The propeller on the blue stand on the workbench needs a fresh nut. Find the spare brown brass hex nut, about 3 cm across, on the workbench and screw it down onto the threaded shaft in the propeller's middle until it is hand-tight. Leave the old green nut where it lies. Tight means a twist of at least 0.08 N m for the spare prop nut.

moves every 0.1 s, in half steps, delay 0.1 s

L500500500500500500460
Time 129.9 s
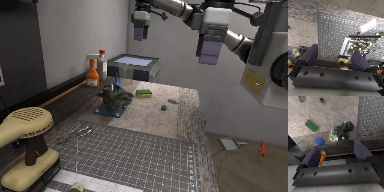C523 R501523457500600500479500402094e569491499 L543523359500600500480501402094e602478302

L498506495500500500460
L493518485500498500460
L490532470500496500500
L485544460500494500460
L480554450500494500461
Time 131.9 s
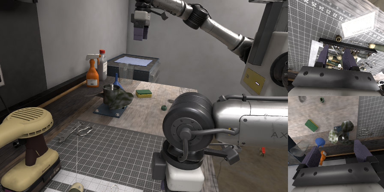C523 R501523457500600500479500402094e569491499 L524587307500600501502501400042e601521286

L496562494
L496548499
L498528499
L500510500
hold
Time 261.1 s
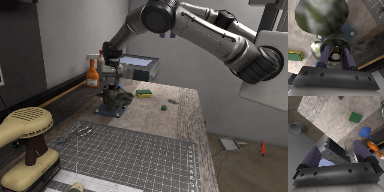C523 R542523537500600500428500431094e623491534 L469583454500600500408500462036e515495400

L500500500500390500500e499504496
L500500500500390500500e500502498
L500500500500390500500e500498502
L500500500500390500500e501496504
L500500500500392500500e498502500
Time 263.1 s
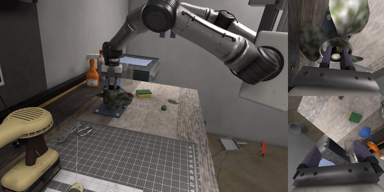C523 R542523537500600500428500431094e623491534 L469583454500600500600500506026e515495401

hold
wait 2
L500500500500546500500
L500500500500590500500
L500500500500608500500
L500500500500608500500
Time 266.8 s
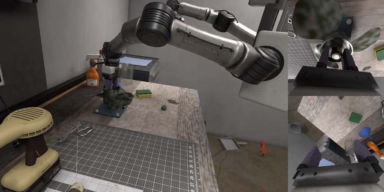C523 R542523537500600500428500431094e623491534 L469583454500600500540500592036e512506391

L500500502500396500500e506478515
L500500502500392500500
L500500500500390500500
L500500498500390500500
L500500498500390500500
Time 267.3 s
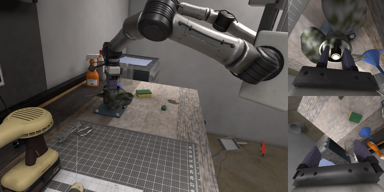C523 R542523538500600500428500431094e623491534 L469583454500600500457500590036e513501394

L500500502500390500500
L500500502500390498500e508478525
L500500500500392498500
L500498500498392500500e506486515
L500500500498390500500
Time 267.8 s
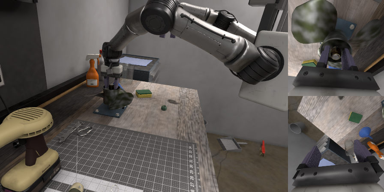C523 R542523538500600500428500431094e623491534 L469583454501600500400501501036e515496399

L500500500500392500500e500498502
L500500500500392500500e499502496
L500500498500390500500e499502496
L500500500500390500500e500502498
L500500500500392500500e500500500
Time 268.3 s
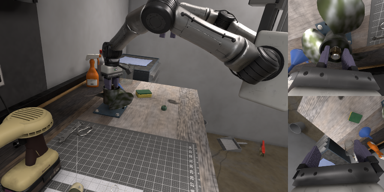C523 R542523537500600500428500431094e623491534 L469583454500600500446500416036e515496400

L500500500500392500500e500502498
L500500500500390500500e500500500
L502500500500390500500e500500498
L500500500498390500500
L500500500498390500500e501498504
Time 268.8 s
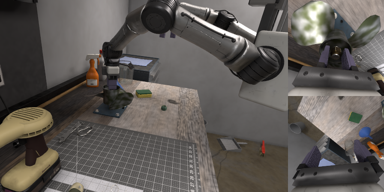C523 R542523537500600500428500431094e623491534 L469583454500600500542500409036e515496400

L500500500500392500500e498506492
L500500498500392500500
L500500500500392500500e500498502
L500498502500398502500
L500502500500434500500
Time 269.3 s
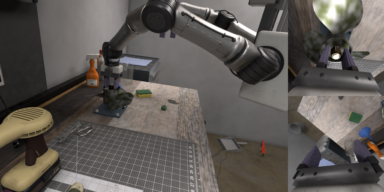C523 R542522538500600500428500431094e623491534 L469583454501600500599499486036e515495401

L500500500
hold
L500498500500500500485
L500500500
hold
hold
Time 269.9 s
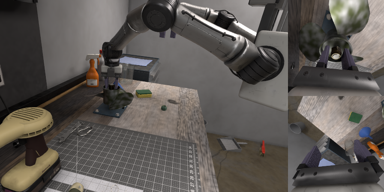C523 R542523537500600500428500431094e623491534 L469583454501600500600499506036e516494402

hold
hold
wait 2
L500500500500546500500
L500500500500590500500
L500500500500608500500
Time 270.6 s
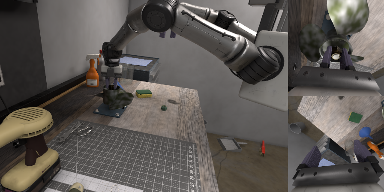C523 R542523538500600500428500431094e623491534 L469583454501600500600499493026e515495401

L500500500500608500500
L500500500500608500500
L500500500502608500500
L500500500502610500500
L500500500500610500500
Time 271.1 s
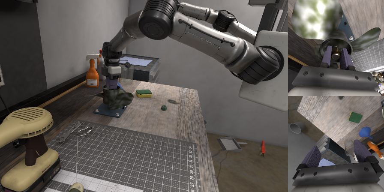C523 R542523538500600500428500431094e623491534 L469583454500600500549500413026e513501395

L500500500500608500500
L500500500502610500500
L500500500500610500500e499506494
L500500498500608500500e500500500
L500500498500610498500
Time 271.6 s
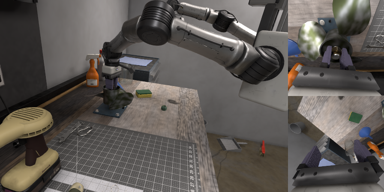C523 R542523537500600500428500431094e623491534 L469583454500600500452500412026e512504392

L500500498500610498500e500498502
L500500498500608500500
L500500498500608500500e500502498
L500500498500610498500e502496501
L500500498500610500500
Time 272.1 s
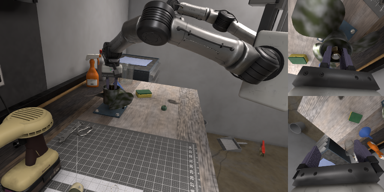C523 R542523538500600500428500431094e623491534 L469583454500600500400500494026e512505392

L500500498500610500500e498502500
L500500498500608500500e500498502
L500500498500610500500
L500500498500610500500e500498502
L498500499500608500500
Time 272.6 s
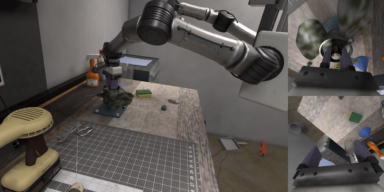C523 R542523538500600500428500431094e623491534 L469583454500600500442500581026e512505392

L498500499500608500500e498502500
L498500499500610500500e500498502
L498500499500602500510
L498500499500564500500
L498500499500524500500
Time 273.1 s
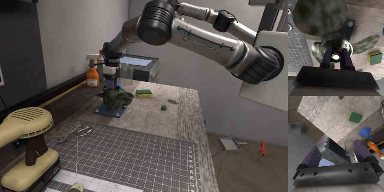C523 R542523538500600500428500431094e623491534 L469583454500600500535500594026e512505392

hold
L500500502500492500500
L502500501500454500500
L500498502500414500500
L500498500498396500500
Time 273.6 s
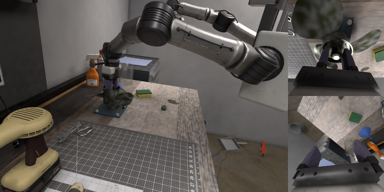C523 R542523537500600500428500431094e623491534 L469583454500600500533500594036e512505392

L500500500498392500500e506478517
L500500500500390500500
L500500500500390500500
L500500500500392500500
L500500500500392500500e507478521
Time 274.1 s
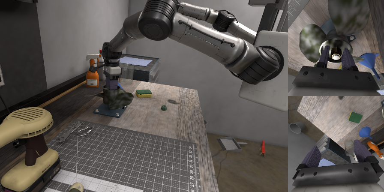C523 R542523537500600500428500431094e623491534 L469583454500600500439500579036e513500396

L500500500500390500500
L500500500500392500500
L500500500500392500500e504490509
L500500500498390500500e500500502
L500500500498390500500
